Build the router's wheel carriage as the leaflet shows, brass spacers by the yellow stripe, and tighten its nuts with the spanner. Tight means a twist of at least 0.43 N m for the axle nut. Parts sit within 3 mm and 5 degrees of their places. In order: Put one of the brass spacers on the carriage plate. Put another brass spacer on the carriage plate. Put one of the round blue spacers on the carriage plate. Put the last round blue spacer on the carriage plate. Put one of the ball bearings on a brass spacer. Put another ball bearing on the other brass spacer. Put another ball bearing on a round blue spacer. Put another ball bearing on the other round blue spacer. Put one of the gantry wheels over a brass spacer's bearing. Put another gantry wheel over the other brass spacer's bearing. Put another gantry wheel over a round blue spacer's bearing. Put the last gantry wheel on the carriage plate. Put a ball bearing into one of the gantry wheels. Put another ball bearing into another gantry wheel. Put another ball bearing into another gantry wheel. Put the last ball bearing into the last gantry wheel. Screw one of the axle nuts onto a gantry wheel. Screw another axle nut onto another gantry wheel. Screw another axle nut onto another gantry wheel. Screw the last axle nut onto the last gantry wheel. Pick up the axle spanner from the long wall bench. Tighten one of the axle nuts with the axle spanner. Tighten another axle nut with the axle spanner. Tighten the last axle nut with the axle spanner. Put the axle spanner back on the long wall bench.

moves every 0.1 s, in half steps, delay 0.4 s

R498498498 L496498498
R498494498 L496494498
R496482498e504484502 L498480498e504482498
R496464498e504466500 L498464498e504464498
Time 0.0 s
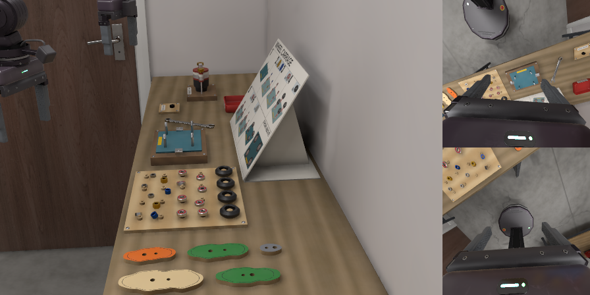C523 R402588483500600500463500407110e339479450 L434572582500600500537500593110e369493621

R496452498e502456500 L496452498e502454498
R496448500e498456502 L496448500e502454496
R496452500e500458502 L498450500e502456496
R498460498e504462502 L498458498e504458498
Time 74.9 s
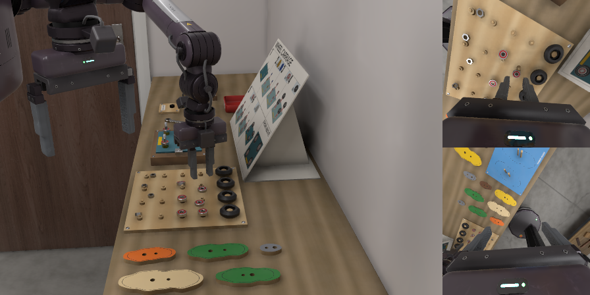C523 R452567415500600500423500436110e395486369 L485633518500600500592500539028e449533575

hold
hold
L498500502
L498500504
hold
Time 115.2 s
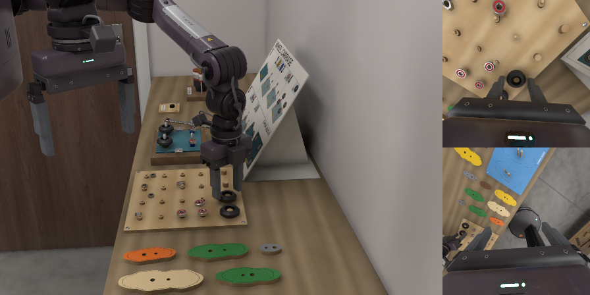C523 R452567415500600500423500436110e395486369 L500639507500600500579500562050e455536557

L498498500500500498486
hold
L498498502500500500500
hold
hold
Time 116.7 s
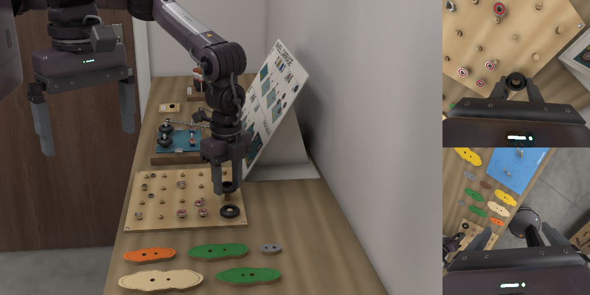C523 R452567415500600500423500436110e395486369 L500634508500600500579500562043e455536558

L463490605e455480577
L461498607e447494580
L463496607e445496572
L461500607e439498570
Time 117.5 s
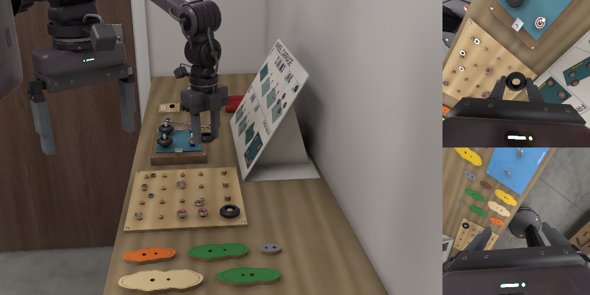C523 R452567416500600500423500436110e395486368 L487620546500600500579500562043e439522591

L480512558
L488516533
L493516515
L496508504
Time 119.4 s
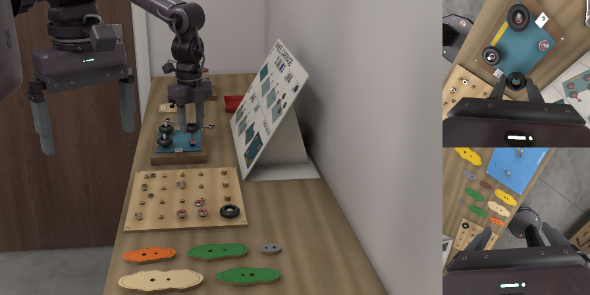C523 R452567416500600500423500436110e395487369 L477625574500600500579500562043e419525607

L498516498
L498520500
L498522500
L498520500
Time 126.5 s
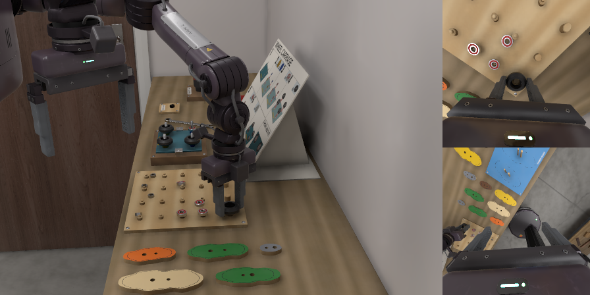C523 R452567415500600500423500436110e395486368 L501638491500600500579500562043e457538541

L475472604
L472490610
L472498612e462490591
L472500614e456490587
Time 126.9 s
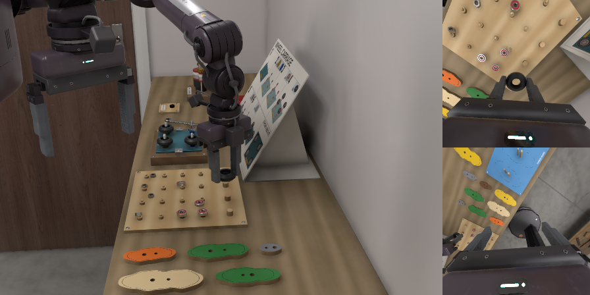C523 R452567415500600500423500436110e395487368 L498623501500600500579499562043e457527553

L472498612e451494580
L472500612e447496574
L472500612500500500500e443496568
L472498612
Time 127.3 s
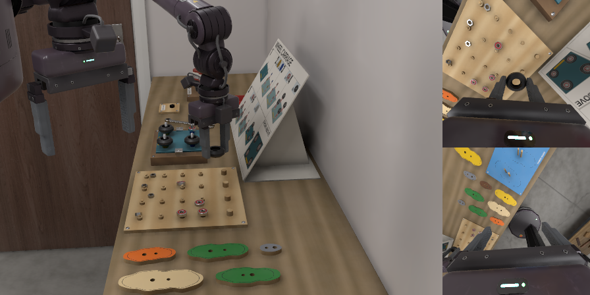C523 R452567416500600500423500436110e395486368 L493621525500600500579500562043e449524575

L474498610
L474500612
L474498610
L472498610e444500534
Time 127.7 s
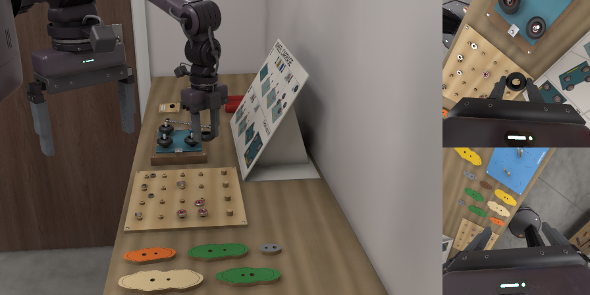C523 R452567416500600500423500436110e395487368 L487621550500600500579500562043e437523593

L473502604
L477504596
L478508580
L484512559
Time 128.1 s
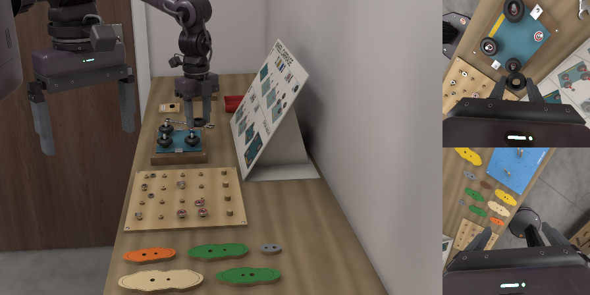C523 R452567416500600500423500436110e395486368 L481621575500600500579500562043e422524605

L490516535
L495516512
L498508500
hold
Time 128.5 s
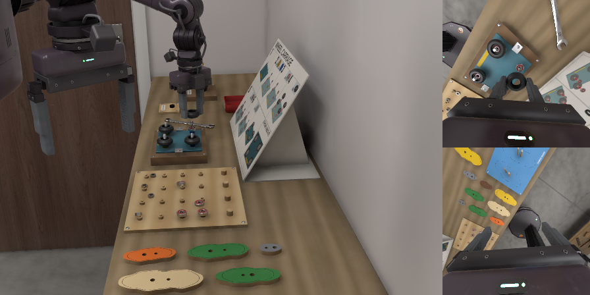C523 R452567416500600500423500436110e395486368 L477622594500600500579500562043e411525611

hold
hold
hold
hold
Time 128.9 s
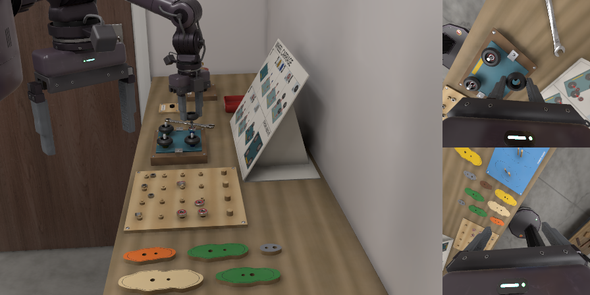C523 R452567416500600500423500436110e395486368 L476625598500600500579500562043e409526611

L500496496
L500496494
hold
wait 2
L498502500
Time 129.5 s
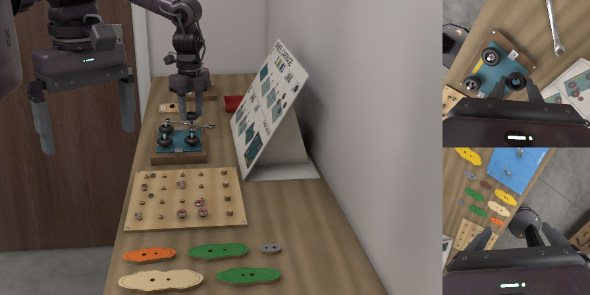C523 R452567416500600500423500436110e395486368 L476625597500600500579500562043e409526611

L496508500
L496510498
L498510498
L500514500
L498520500
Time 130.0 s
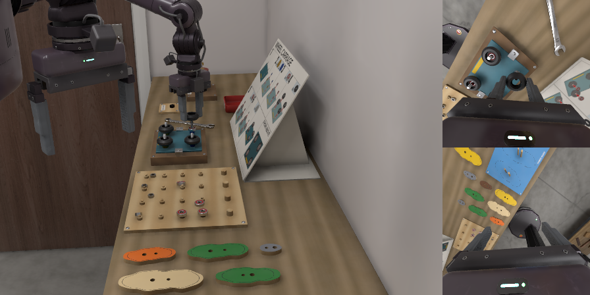C523 R452567416500600500423500436110e395486368 L476626597500600500579500562043e410526611

L498522498
L498522498
L498516498
L498508498
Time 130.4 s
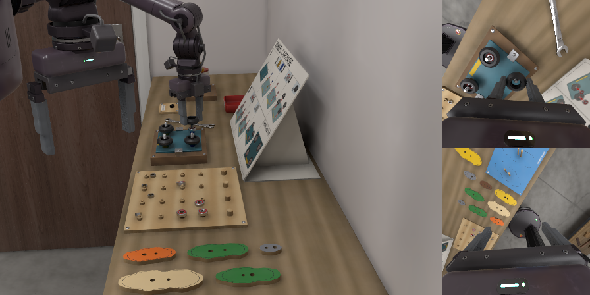C523 R452567416500600500423500436110e395486368 L476629597500600500579500562043e411527611

L498502498
hold
hold
L498498500500500500510
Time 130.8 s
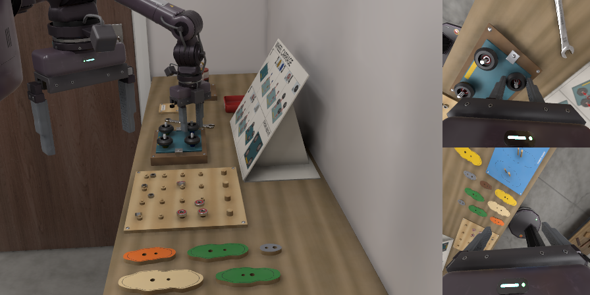C523 R452567416500600500423500436110e395486368 L476634597500600500579500562043e412528610

L498498500500500500507
hold
hold
hold
hold
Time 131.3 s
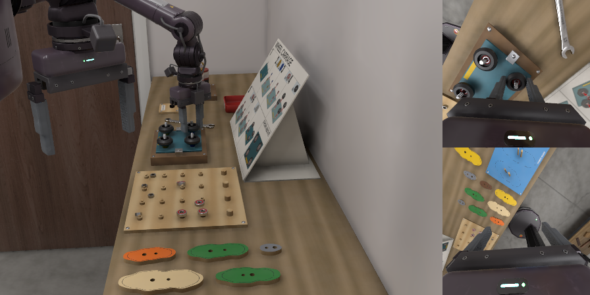C523 R452567416500600500423500436110e395486368 L476634597500600500579500562043e412528610

hold
hold
L498474498
L498452496
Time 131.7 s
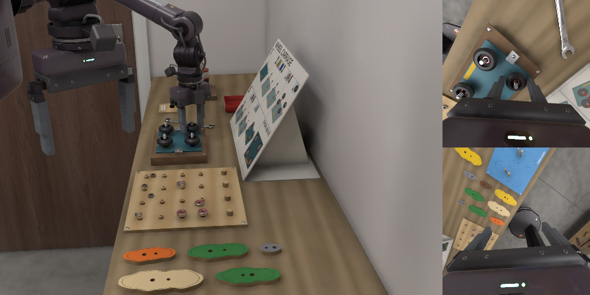C523 R452567416500600500423500436110e395486368 L476634597500600500579500562050e412528610

L497448482
L495458460500500500479e504486498
L497472432e519486491
L499484404e535490484
L498492390e545494479
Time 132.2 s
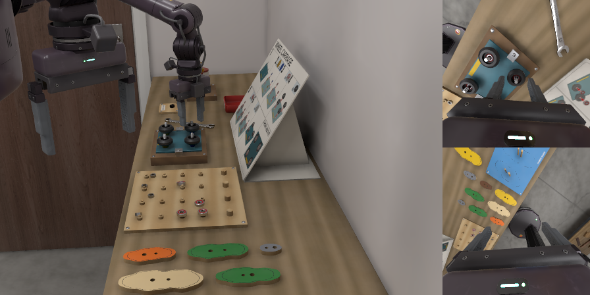C523 R452567416500600500423500436110e395486368 L476628597500600500579500562050e411527611

L498494386
L494498386
L494498386
L496498388
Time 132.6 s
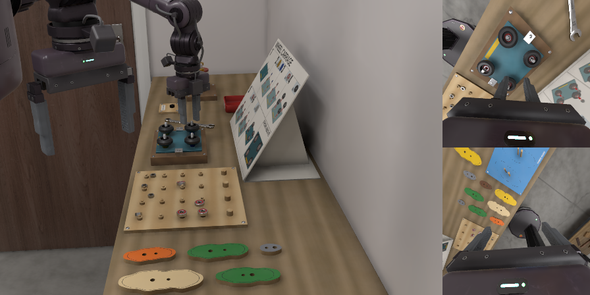C523 R452567416500600500423500436110e395486368 L476623580500600500579500562029e413525609

L496498388e566496447
L496498386e568496439
L498498386e567500431
L496500388e563506425
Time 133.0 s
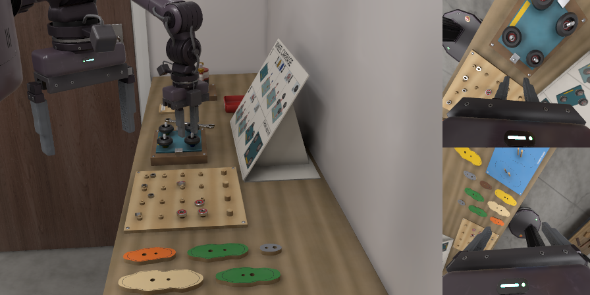C523 R452567416500600500423500436110e395486369 L476622555500600500579500562029e424524603

L498498388e559504422
L496498388
L498500390
L495512394
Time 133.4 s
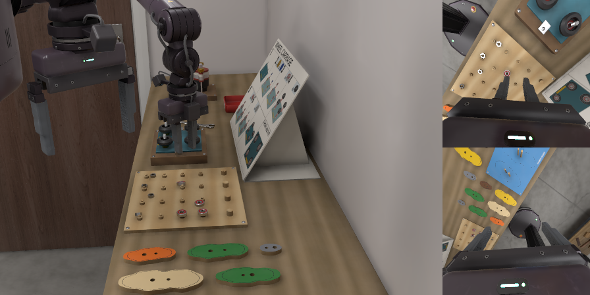C523 R452567416500600500423500436110e395486369 L476622530500600500579500562029e439524590

L497520398
L496536420e524524418
L498546446
L498546474
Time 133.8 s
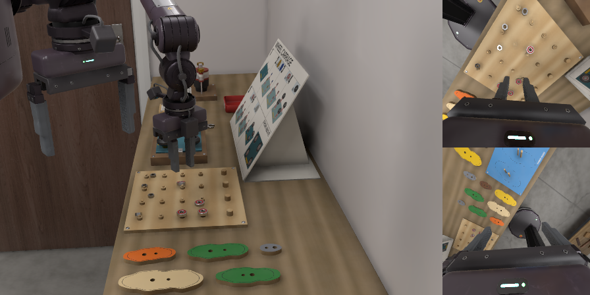C523 R452567415500600500423500436110e395486368 L475623506500600500579500562029e451526572

L497536492
L498520502
hold
hold
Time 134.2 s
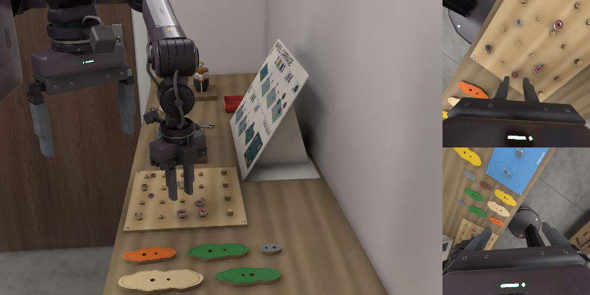C523 R452567415500600500423500436110e395486368 L475631489500600500579500562029e456531555

hold
hold
hold
L498500504
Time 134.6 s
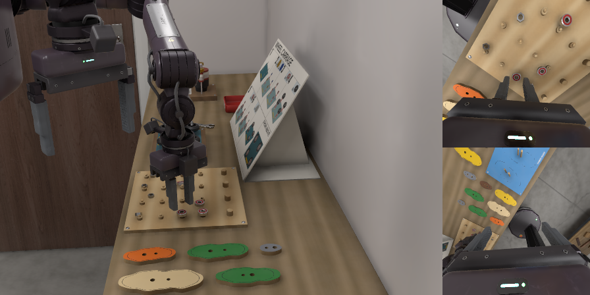C523 R452567415500600500423500436110e395486368 L475635489500600500579500562029e456534553

L498500506
hold
hold
hold
L498508502
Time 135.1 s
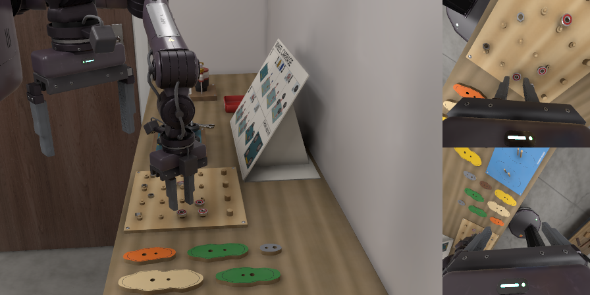C523 R452567415500600500423500436110e395486368 L475635489500600500579500562029e456534553

L498520502
L496522502
L496516502
hold
